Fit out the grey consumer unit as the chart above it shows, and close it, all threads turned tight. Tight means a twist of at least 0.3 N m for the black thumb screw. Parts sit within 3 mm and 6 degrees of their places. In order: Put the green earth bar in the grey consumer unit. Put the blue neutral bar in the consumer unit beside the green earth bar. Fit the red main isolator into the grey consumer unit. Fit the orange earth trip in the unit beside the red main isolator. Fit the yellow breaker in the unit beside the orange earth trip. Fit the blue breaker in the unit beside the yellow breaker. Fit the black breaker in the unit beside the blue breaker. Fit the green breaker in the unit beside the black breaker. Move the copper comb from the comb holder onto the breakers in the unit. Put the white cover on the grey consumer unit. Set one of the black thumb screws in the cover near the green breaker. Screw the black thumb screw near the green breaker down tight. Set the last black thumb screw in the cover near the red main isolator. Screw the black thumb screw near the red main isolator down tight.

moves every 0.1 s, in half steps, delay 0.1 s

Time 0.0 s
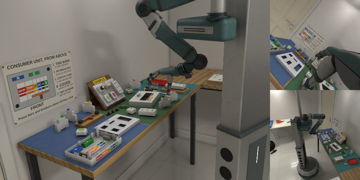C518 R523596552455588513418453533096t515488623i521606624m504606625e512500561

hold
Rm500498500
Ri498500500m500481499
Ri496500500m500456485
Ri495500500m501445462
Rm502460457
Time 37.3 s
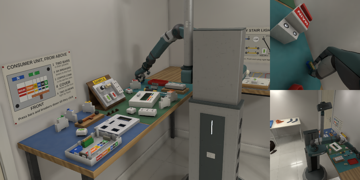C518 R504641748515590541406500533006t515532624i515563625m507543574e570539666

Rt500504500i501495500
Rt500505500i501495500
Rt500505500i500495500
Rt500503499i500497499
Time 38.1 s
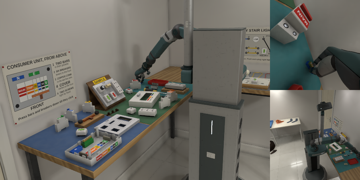C518 R503641748515590541406500533000t515538624i517557625m507543571e570539666

Rm500500497
Rm500500497
Rm500500497
R500498500
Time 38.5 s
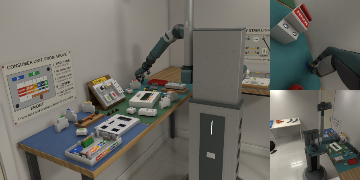C518 R503641748515590541406500533000t515538624i517557626m507543567e570539666

R500480500i502483493m500500497
R502458498t501514495i501486494m500500497
R507436493t501509497i501491496
R516422486t501507498i501493498m500501498
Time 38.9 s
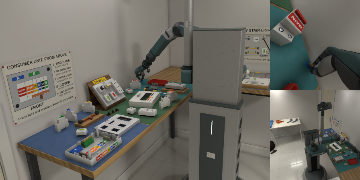C518 R504633747515590541406500533000t515538624i516557625m507544564e571532664

R535432465500502502500
R557454443t501508497i501491497m500501499
R576476426500504502500t501510497i502489496
R589492415500504502500t501512496i502488495
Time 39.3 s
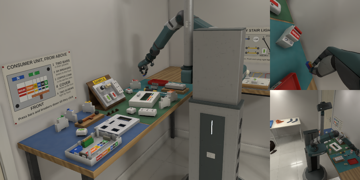C518 R515622736514590542406498535000t515538624i516557625m507545563e577513658

R594500408500504502500t501514495i502487495
R594500406500504502500t502516494i503486494
R587500413t502517494i503484494
R578502422498504500500
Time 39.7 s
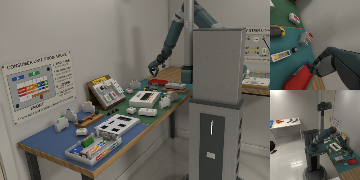C518 R534622716513590542407496537000t515538624i517556625m507545563e585499650

R558502441
R537502462500502500500
R518502483t502514495i501486494
Rt502509497i501491497
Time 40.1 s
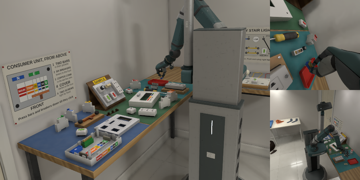C518 R543622707513590542408495538000t515538624i516557625m507545563e588495647

R502500500t502507498i501493498
hold
R502500500t501507498i501492497 B499500501
B494500503
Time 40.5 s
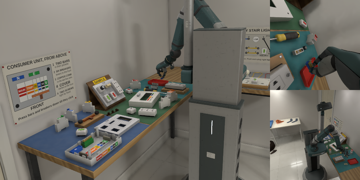C518 R544622707513590542408496538000t516538624i516557626m507545563e588495647

B483500507
B470500512
R497498496 B459499517
B450499521
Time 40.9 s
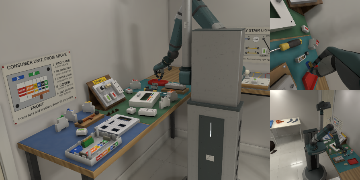C518 R533622695512590542407496535000t516537625i516557625m507545563e580495636

B443499522
R500498498 B438499524
B436498526
B436498526
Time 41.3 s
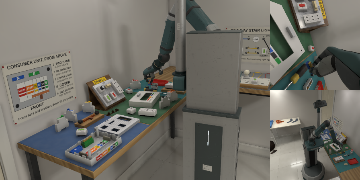C518 R512622666509590543404496528000t516537625i516557625m507545563e563495611

B439499524
B444499521
B451499520
B460499516
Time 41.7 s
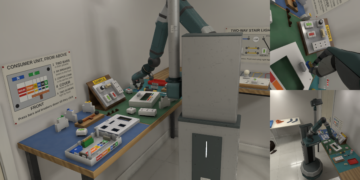C518 R496622640506590544403496522000t516537625i516557625m507545563e552495592

R502500502 B472499511
B484500506
B494500501
B495500498
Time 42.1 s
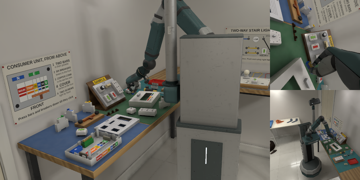C518 R489622628505590544402496520000t516537625i516557625m507545563e545495578

B491500497
B484500495
B477500493
B471500491
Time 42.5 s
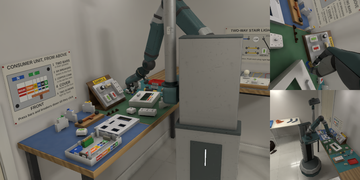C518 R488622623505590544402496521000t516537625i516557625m507545563e543495572

B466500490
B461500488
B456500486
B451501485
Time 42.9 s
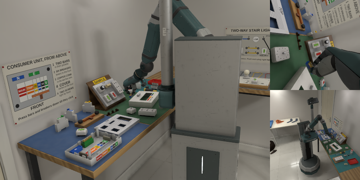C518 R485622611507590543403496524000t516537625i516557625m507545563e538495558

B447501484
B443501484
B439501483
B435501481
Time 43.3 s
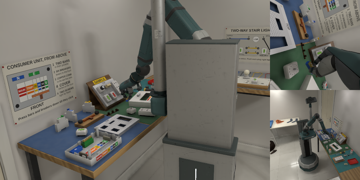C518 R480622593509590543404496529000t516537625i516557625m507545563e531495538

B433501481
R500500500t500508498 B431501480
B429501479
B427502478
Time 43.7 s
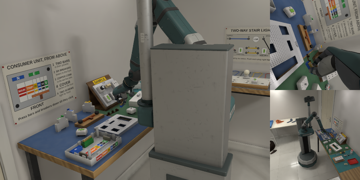C518 R473622575511590542406496534000t515537625i516557625m507545563e522495520

B426502478
B426501480
B427501481
B428502479
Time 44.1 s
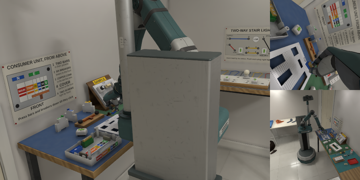C518 R463622552514590542408496540000t515537625i516557625m507545563e509495494

B429502478
B430501481
B432501482
B434501481
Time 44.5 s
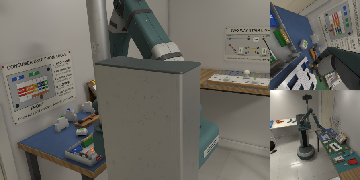C518 R452622529517590541411496546000t515537625i516557625m507545563e491495465

B438501481
B442501483
B445501484
B450501486
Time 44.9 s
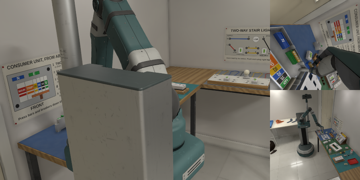C518 R443622514519590540414496551000t515537625i516557625m507545563e481495451

B455501488
B460501489
B464501491
B470500492
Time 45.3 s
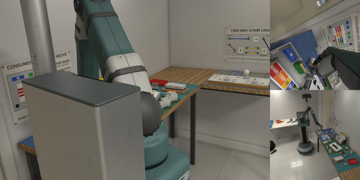C518 R435622500521590539416496554000t515537625i516557625m507545563e468495434

B476500494
B482500495
B488500496
B494500498
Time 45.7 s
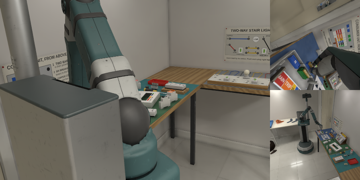C518 R431622495521590539417496555000t515537625i516557625m507545563e463495428

hold
hold
hold
hold
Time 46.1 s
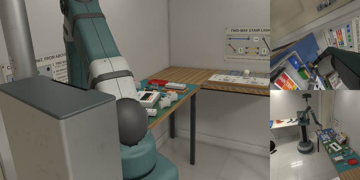C518 R431622495521590538417496555000t515537625i516557625m507545563e463495427

R495502495
R488506490498498500500
R482510484498496500500
R479512483498496500500
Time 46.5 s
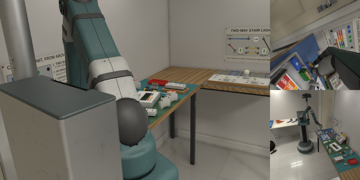C518 R429623493521590538416496555000t515537625i516557625m507545563e462495427

R484518484
R488524490500498502500
R493528495
R498528498
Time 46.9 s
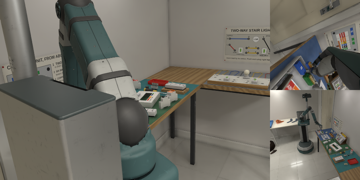C518 R426628491519590538415496553000t515537625i516557625m507545563e459498429

R500528500
R500524500
R500518500
R500512500
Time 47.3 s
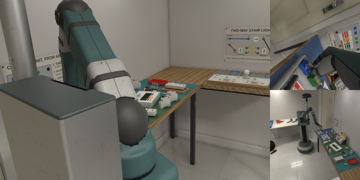C518 R426634491519591538415496553000t515537625i516557625m507545563e457502432

R500510500
R500508500
R500508498
R502508498t501510497
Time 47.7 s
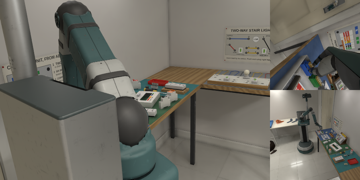C518 R426635491519590538415495553000t515537625i516557625m507545563e456504434

Rt502512496i502491497
Rt502513495i502490496
Rt502515495i502488496
Rt502516494i502486495
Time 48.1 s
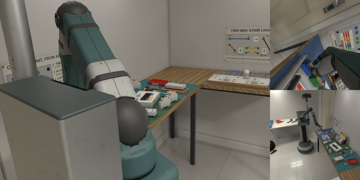C518 R426635491519590539415495553000t515538624i516557625m507545563e456504434

Rt503521491i503481492
R500512498t505531484i506470484m500500501
R500516498t506535481i507466481
R500522498t507535481i508466480
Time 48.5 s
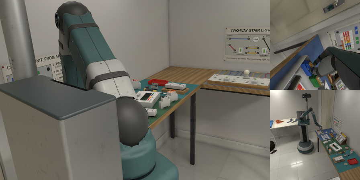C518 R426636491519590539415495553000t514540624i516557625m507545563e456504434

R500528498496500499500t506534481i507465480m500500499
R499534496
R501540496
R501542496
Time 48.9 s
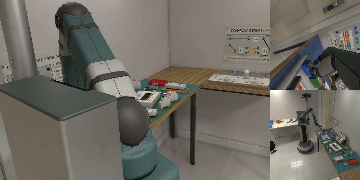C518 R425636491518590539415494553000t512540623i516557625m507545563e456505434

hold
hold
hold
R502516502
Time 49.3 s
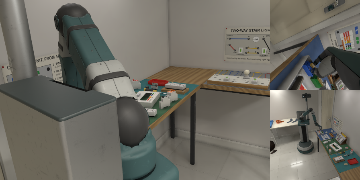C518 R425637490518590539415494553000t508540622i516558625m507545563e455506435

R503502504
R502496502
R502494500
R500494500t513531485i505469482
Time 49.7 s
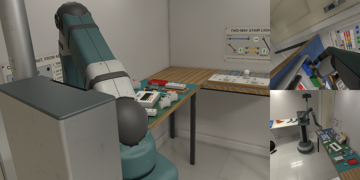C518 R426636491519591538415496553000t505541622i517555625m507545562e456505434

R498498500t515525489i503478488
Rt518527488i504477487
Rt516517493i502487492
Ri501496499m500499501
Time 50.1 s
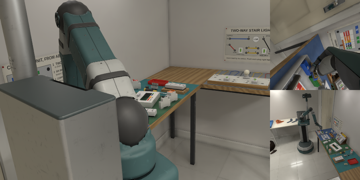C518 R426635491519591537415496553000t509557615i520533614m507546562e457504433

R500496500t508507497i500499500
R500494500t508501501i499504503m500499500
Rt507497503i499508505
Ri498508505
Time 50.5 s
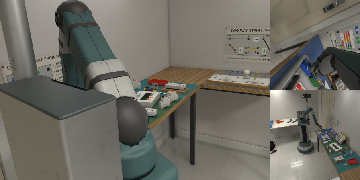C518 R426635491519591537415496553000t510557616i520533615m507546563e457503433

hold
hold
R500504500
R500508500
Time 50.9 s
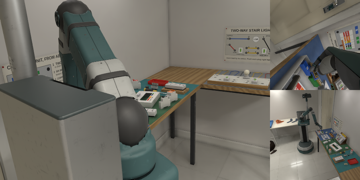C518 R426635491519591537415496553000t509557616i520534616m507546563e457503433

Rt507499502i499506503
R500506500500500500500t508502500i500502501m500499500
Rt508506498i500499499
Rt509509496i501496498
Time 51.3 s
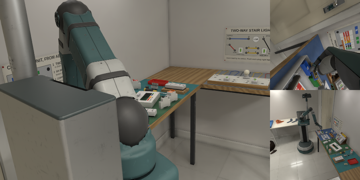C518 R426635490519591538415496553000t509557616i520534616m507546563e457504433

Rt509511494i501495496
Rt508508496i500498498
Rt508504499i500501501
Rt507498503i499507505m500499499
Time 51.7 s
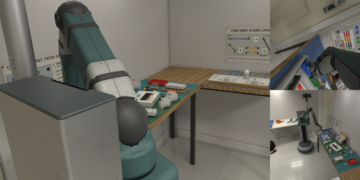C518 R426635491519591537415496553000t510558615i520533615m507547563e456504433

Rt506491505i498513507
Rt506489506i497515508
Rt506490505i498513507
Rt506488506i497515508
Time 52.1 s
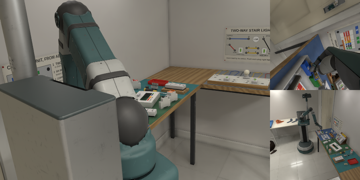C518 R426635490519591537415496553000t510558616i520534616m506547563e456504433

hold
Rm500498500
Ri497515507
Ri497514507
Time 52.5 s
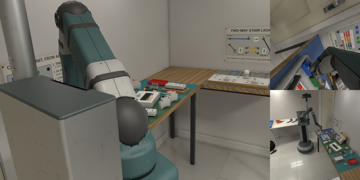C518 R426635490519591537415496553000t509558616i520534616m506547563e456504433

R500492500t506488507i497515507
R500484500
R502482500
R502484500t507492504
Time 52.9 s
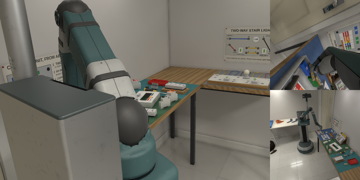C518 R426633491519591537415496553000t509553619i519540619m506546563e457503433

R500490500
Rt506491505i497511507m500498511
hold
Rt507491504
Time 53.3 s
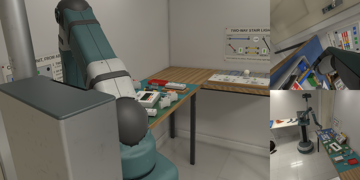C518 R426632490519591537415496553000t508551621i518541621m506543570e458501431

Rt507494503m500500502
R500492500t507488504i498514504m500500502
R502484500t507478504i497523504
R504482501497508507500t506472503i497529504
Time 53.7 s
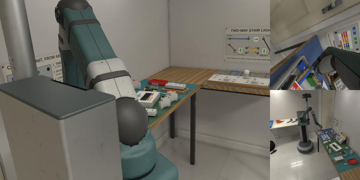C518 R426630491519591537415496553000t508548621i518545622m506544574e458500430

R506482501494520517500t506474503i498527504
R510488503488538532500t503487501
R515496504482554547500
R519500503476566560500
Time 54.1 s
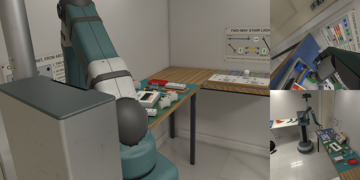C518 R427628491506597525435485574019t514523624i516571626m506544574e461498430

R525502503475574568500i499500500
R526502500474576572500
R526502500476574574500
R524504499480568570500
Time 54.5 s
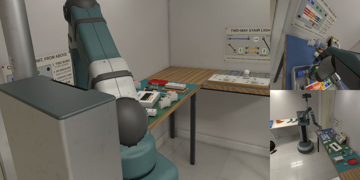C518 R431628490465593514494483598020t514522624i515571626m506544574e464500434

R522506497481558563500
R516504500486542546500
R512502500492526529500
R506502499496514515500
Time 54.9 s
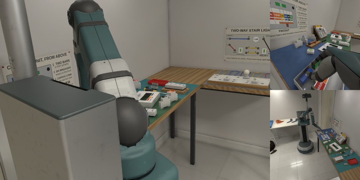C518 R433628490440577520530499595020t514522624i515571626m506544574e464503437

R502500500
hold
R500500500500500500500
hold
R500502500
R500512500
